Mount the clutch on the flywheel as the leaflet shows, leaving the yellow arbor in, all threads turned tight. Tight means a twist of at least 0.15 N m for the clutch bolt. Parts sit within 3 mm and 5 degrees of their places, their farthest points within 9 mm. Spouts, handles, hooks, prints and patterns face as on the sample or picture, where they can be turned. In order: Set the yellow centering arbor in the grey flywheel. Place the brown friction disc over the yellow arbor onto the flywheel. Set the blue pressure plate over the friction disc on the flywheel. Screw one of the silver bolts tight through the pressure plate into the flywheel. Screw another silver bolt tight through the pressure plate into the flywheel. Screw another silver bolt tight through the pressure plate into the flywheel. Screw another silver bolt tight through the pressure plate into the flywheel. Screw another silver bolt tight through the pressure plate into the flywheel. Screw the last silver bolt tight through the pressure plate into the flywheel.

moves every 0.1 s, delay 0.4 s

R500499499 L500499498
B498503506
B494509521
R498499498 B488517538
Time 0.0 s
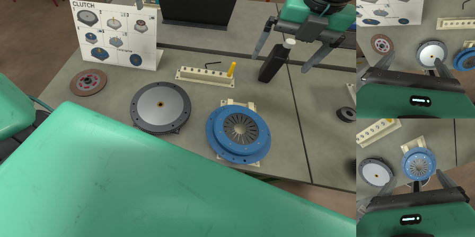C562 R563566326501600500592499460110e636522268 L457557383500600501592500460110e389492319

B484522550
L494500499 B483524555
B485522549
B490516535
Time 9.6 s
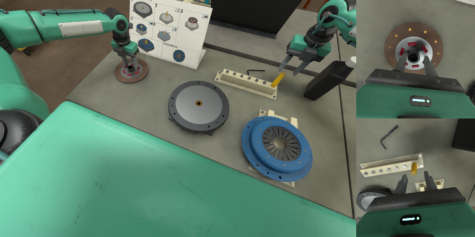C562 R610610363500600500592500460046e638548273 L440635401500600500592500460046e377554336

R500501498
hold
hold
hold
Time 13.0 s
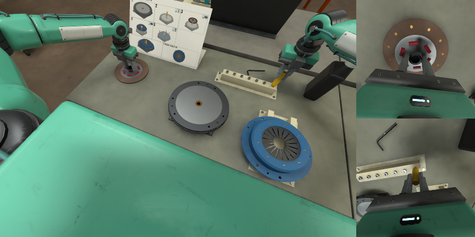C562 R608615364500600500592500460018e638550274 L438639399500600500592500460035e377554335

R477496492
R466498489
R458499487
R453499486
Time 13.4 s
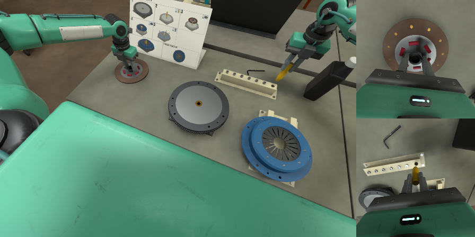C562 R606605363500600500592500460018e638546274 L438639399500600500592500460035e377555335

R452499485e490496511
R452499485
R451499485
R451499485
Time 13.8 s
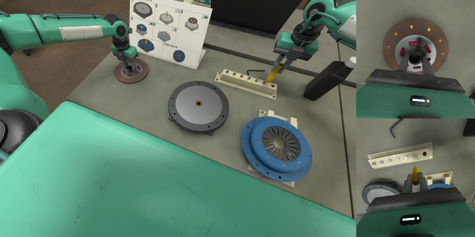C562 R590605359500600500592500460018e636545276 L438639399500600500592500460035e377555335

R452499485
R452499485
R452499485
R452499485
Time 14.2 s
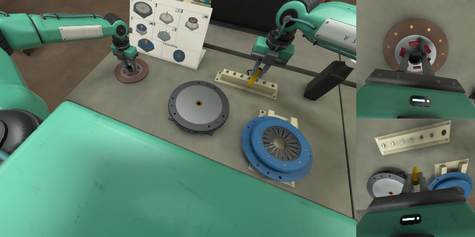C562 R569604353501600500592500460018e630543282 L438639399500600500592500460035e377554335

R452499486
R453499486e472498520
R457499486e473498518
R466501489e478501514
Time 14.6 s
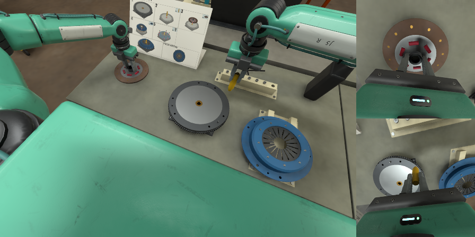C562 R547604347501600500592500460018e621543290 L438639399500600500592500460035e377554335

R475503492e481502511
R486509495
R494514497
R499514498
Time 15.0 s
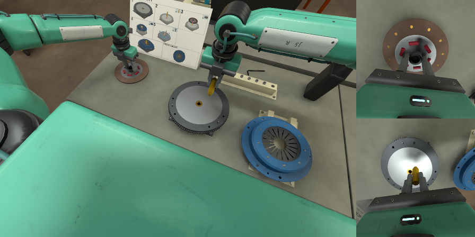C562 R527605341501600501592500460018e610543298 L438639399500600500592500460035e377555335

R500510498
hold
R501500499
R501499499
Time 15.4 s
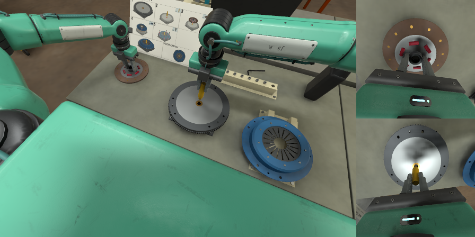C562 R522609339500600500592500460018e607545300 L438639399500600500592500460035e377554335

hold
hold
R501500498
R501501498
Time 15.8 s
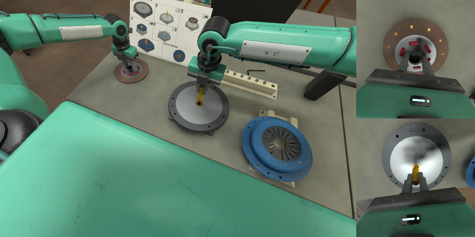C562 R521612339500600501592500460018e607545300 L438639399500600500592500460035e377554335

R501502497
R501504497
R501504497
R501504497
R501506498
R500508498
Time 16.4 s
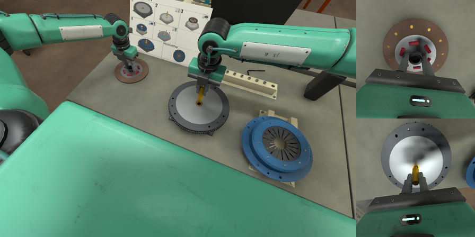C562 R522613339500600501592500460018e607546300 L438639399500600500592500460035e377554335

R500509499
R501508499500500500500
R501505499
R501503499
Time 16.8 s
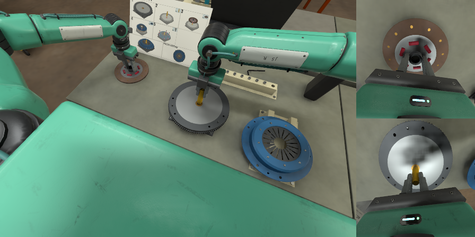C562 R522616339500600500592500460018e607548300 L438639399500600500592500460035e377554335

hold
hold
hold
R501499499500500500514 L501496499
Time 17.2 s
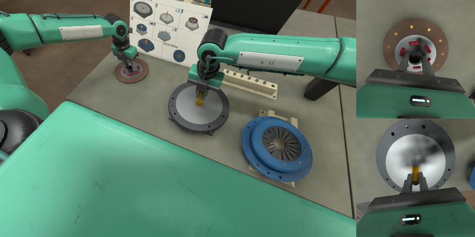C562 R522619339500600500592500460018e607550300 L438639399500600500592500460035e377554335

L501491499
R500496499 L501478499
R500491498 L500466498
R500482497 L500458498
R501476498 L501456498
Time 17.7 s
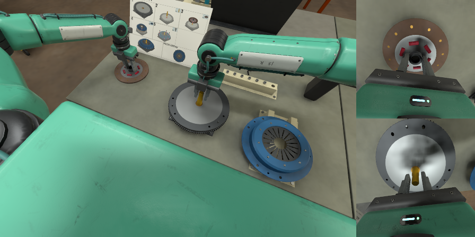C562 R522619339500600500592500460032e607550300 L438638399500600500592500460035e377554335

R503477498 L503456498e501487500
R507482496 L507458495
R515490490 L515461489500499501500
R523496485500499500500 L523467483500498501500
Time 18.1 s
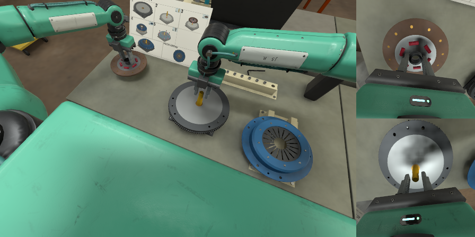C562 R522612339500600500592500460032e608546299 L438622399500600500592500460035e375551333

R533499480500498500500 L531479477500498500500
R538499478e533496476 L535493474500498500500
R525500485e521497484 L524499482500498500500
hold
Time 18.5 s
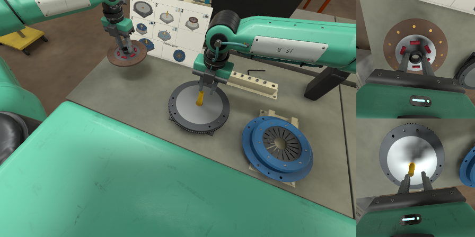C562 R528607335500600500592500461032e614543295 L445606395500600500592500462020e375546333

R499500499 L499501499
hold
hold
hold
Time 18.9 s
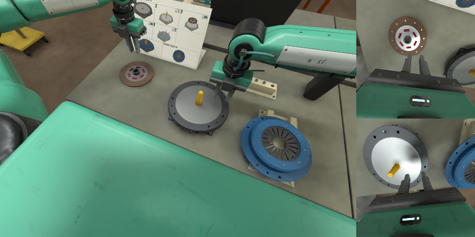C562 R538608330500600500592500462032e622543289 L454604389500600500593501464020e377545336

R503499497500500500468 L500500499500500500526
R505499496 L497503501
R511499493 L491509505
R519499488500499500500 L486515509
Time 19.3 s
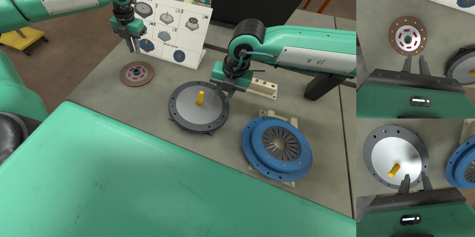C562 R538608330500600500592500462032e623543289 L454605388500600500593500464020e377545335

R530500481 L481521513
R538500477500498500500 L477525515
R543499475 L478524515
R544499474500498500500e531500459 L481522512
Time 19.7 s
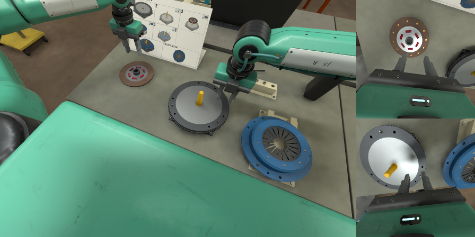C562 R543608327500600500593500462010e627543285 L450609391500600500593500464046e377547335

R544499474500498500500e532499454 L487521508
R544499474500498500500e528502453 L493520504
R544500474e525502451 L498522501
R544500474500498500500 L500524500e505505505
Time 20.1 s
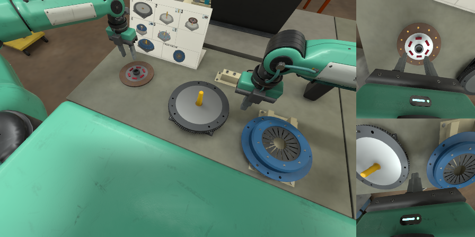C562 R561608317500600500594500465000e642543268 L441620398500600499593500464046e375550333

R544499474 L500520499
R544499474500499499500 L500512499
R544500474500498499500 L500506498
R543500475500498500500
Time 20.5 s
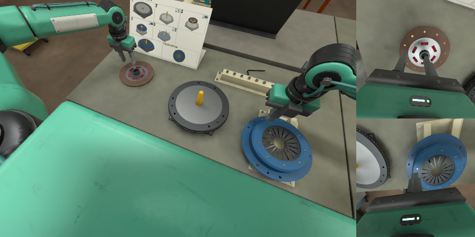C562 R581608306499600500595501468000e653544246 L438631400500600500593500464046e376553334

R543504475500498500500 L500499499
R542509476
R536516479500499499500
R528523483500499500500
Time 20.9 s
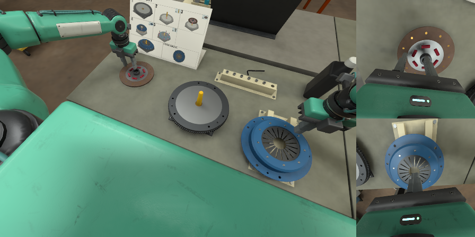C562 R600608295500600500595501470000e659547221 L438635399500600500593500464046e376554335

R519526489500499500500
R511525494
R504518497
R500511498
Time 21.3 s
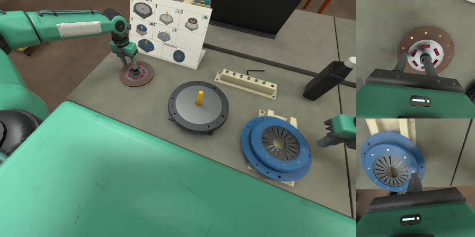C562 R616615287499600500596501472000e659551202 L438635400500600500593500464046e376554335

R499504499
hold
hold
hold
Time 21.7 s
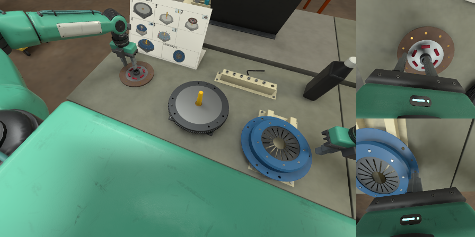C562 R619624285499600500596501473000e658553200 L438635400500600500593500464046e376554335

R500500499
hold
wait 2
L502499497
L506499495
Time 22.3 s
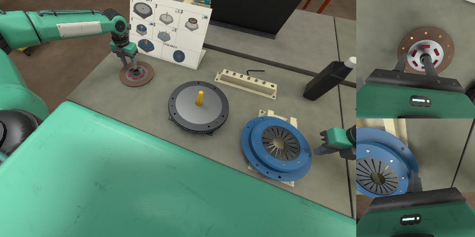C562 R619624285500600500596500473000e658553200 L438635400500600500593500464046e376554335

L512499490
L515499487
L513499489
L509499493
L504500496
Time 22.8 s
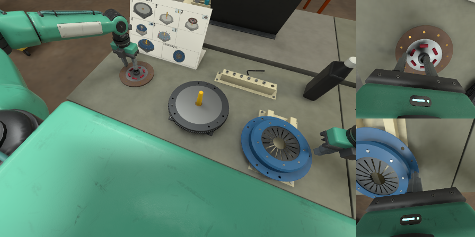C562 R619624285500600500596500473000e658553200 L441635398500600500593500464046e377554336

hold
hold
hold
hold
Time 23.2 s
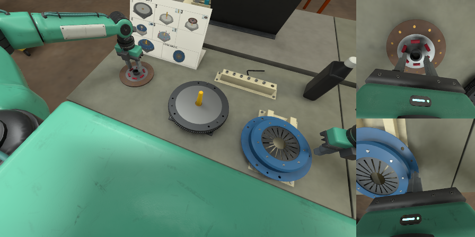C562 R619624285500600500596501473000e658553200 L445635394500600500593500464046e377554336

hold
hold
L499499500
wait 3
L500500499
L500502499
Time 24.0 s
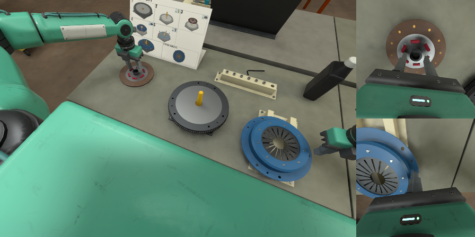C562 R619624285500600500596501473000e658553200 L445635395500600500593500464046e377554336

L500506499
L500509499
L499508499
L499505499
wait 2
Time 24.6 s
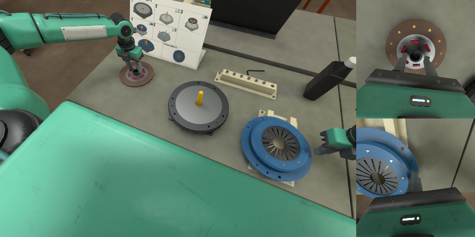C562 R619624285500600500596501473000e658553200 L445637395500600500593500464046e378555337

L500499499500500500474
hold
hold
hold
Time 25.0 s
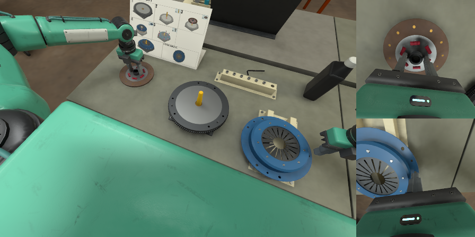C562 R619624285500600500596501473000e658553200 L445639395500600500593500464046e378555337

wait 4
L500496500
L500491500
L500479499
L500467499e496489498
L500458499e497488497
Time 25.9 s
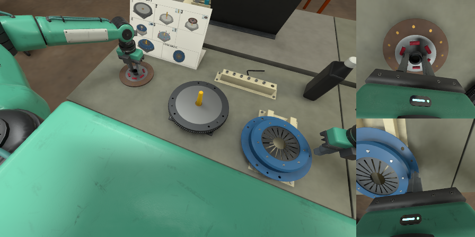C562 R619624285500600500596501473000e658553200 L445639395500600500593500464035e378555337

Re501497503 L501456498e498489497
L503457497e498490498
L506459495e501488500
L513462490500499500500
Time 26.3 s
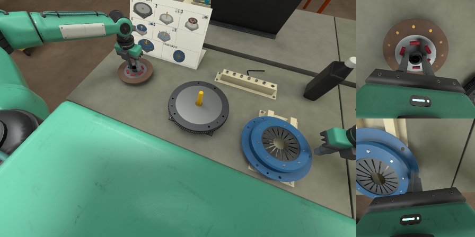C562 R619624285500600500596500473000e658554200 L445630395500600500593500464035e376552335

L522467484500498500500
L531479478501497500500
L537489473500497500500
L539495470500497500500
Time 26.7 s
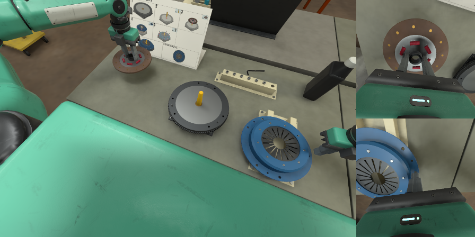C562 R619624285500600500596500473000e659552200 L447611393500600500593500464035e376546334

L541497470500497500500
L541498469500496500500e524495518
L541498469500496500500e528493519
L541498470500497499500e528493518
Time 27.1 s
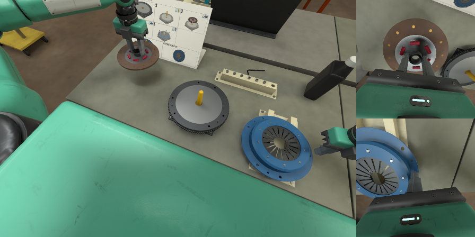C562 R619624285500600500596500473000e658552200 L461604383500600500595500469035e381544339

L541498470500497499500e531495518
L540498470500497500500e536496519
L541498470500497500500e537494518
L541498470500497500500
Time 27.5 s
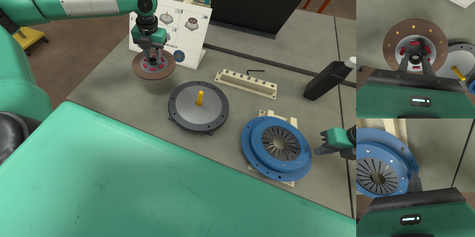C562 R619624285500600500596500473000e658552200 L480604370499600500597501474035e392543347

L540498470500497500500
L540497470500496499500
L538497471500496499500
L533498475e538497509
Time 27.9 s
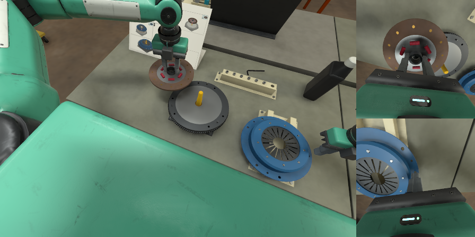C562 R619624285500600500596500473000e658552200 L498604357499600500598501479035e408540354

L526499480500498500500e532496506
L516499487e522498503
L508499493e512499501
L502498497
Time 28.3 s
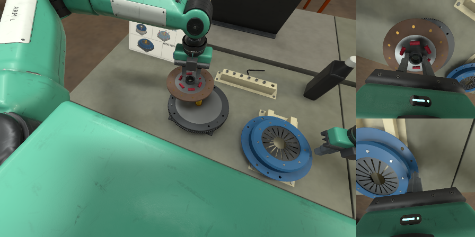C562 R619624285500600500596500473000e658552200 L515604345500600501599500485035e426539360

hold
hold
hold
hold
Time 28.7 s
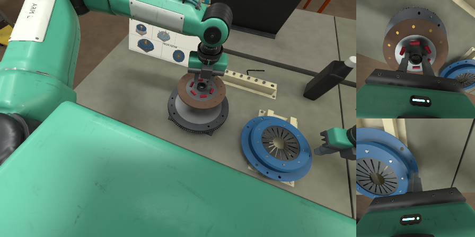C562 R619624285499600500596501473000e658552200 L522605340499600500599501486035e433538360

hold
hold
L498498500
hold
hold
L498498499
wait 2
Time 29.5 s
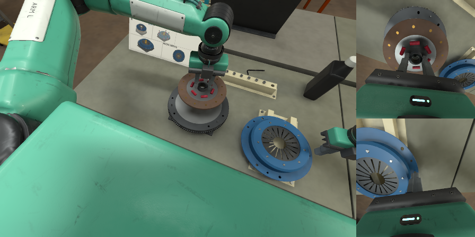C562 R619624285499600500596501473000e658552200 L522605340500600500599500486035e432538360

L498498498
L498500498
L498505498
L498510498
L498513498
L498513499
